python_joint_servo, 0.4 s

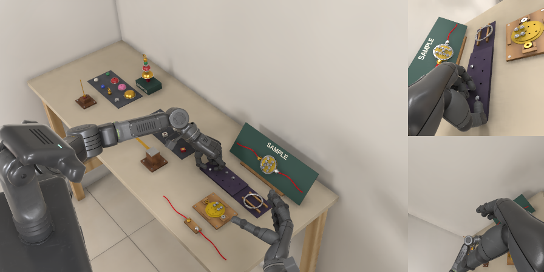R joints 34 28 -17 108 -77 48 -127, 467 -49 346, -28 94 17, 96 29 -5, 96, tips 15 -12 123, 21 106 124, 4 106 125, -13 107 122, -28 104 102. L joints 41 53 -35 68 94 -59 -54, 540 395 13, 6 -6 -100, -71 70 -9, 13, tips 17 -27 106, 17 -67 108, 6 -43 74, -10 -40 66, -21 -39 59. Torso joints 279. Camera 115 -667 1228, 26 69 -68, 92 -39 -4
right.servo_j([0.594, 0.493, -0.296, 1.885, -1.352, 0.830, -2.213])
right.gripper.move(0.096)
right.move_thumb(0.015, -0.012, 0.123)
right.move_index(0.021, 0.106, 0.124)
right.move_middle(0.004, 0.106, 0.125)
right.move_ring(-0.013, 0.107, 0.122)
right.move_little(-0.028, 0.104, 0.102)
left.servo_j([0.712, 0.931, -0.619, 1.184, 1.638, -1.025, -0.945])
left.gripper.move(0.013)
left.move_thumb(0.017, -0.027, 0.106)
left.move_index(0.017, -0.067, 0.108)
left.move_middle(0.006, -0.043, 0.074)
left.move_ring(-0.010, -0.040, 0.066)
left.move_little(-0.021, -0.039, 0.059)
torso.move(0.279)

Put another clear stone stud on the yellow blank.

left.servo_j([0.709, 0.914, -0.620, 1.158, 1.636, -1.018, -0.966])
left.gripper.move(0.004)
left.move_thumb(0.017, -0.032, 0.107)
left.move_index(0.018, -0.057, 0.108)
left.move_ring(-0.010, -0.041, 0.066)
